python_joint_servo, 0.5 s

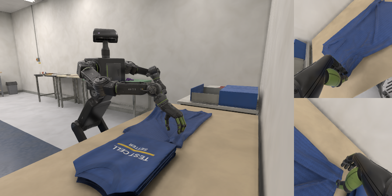R joints 72 23 -63 44 58 -55 11, 716 -233 877, 0 0 -100, 99 14 0, 44, tips 15 18 124, 21 76 125, 4 76 125, -12 76 122, -28 79 110. L joints 60 62 -61 134 59 -91 65, 379 215 926, -21 0 -98, -98 0 21, 0, tips 15 -38 125, 21 -52 126, 3 -46 124, -13 -47 122, -28 -49 109. Torso joints 404. Base. Camera 1027 -970 1202, -53 82 -21, 84 54 0
right.servo_j([1.255, 0.405, -1.102, 0.768, 1.011, -0.951, 0.187])
right.gripper.move(0.044)
right.move_thumb(0.015, 0.018, 0.124)
right.move_index(0.021, 0.076, 0.125)
right.move_middle(0.004, 0.076, 0.125)
right.move_ring(-0.012, 0.076, 0.122)
right.move_little(-0.028, 0.079, 0.110)
left.servo_j([1.048, 1.079, -1.065, 2.337, 1.024, -1.584, 1.139])
left.gripper.move(0.000)
left.move_thumb(0.015, -0.038, 0.125)
left.move_index(0.021, -0.052, 0.126)
left.move_middle(0.003, -0.046, 0.124)
left.move_ring(-0.013, -0.047, 0.122)
left.move_little(-0.028, -0.049, 0.109)
torso.move(0.404)
base.move(0.000, 0.000, 0.000)

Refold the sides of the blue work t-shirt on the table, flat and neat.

right.servo_j([1.255, 0.403, -1.102, 0.765, 1.012, -0.951, 0.186])
right.move_thumb(0.015, 0.017, 0.124)
right.move_index(0.021, 0.077, 0.125)
left.servo_j([1.062, 1.000, -1.080, 2.331, 1.002, -1.636, 1.185])
left.move_thumb(0.019, -0.072, 0.108)
left.move_index(0.019, -0.030, 0.116)
left.move_middle(0.005, -0.039, 0.120)
left.move_ring(-0.013, -0.048, 0.122)
base.move(-0.001, 0.018, 0.000)
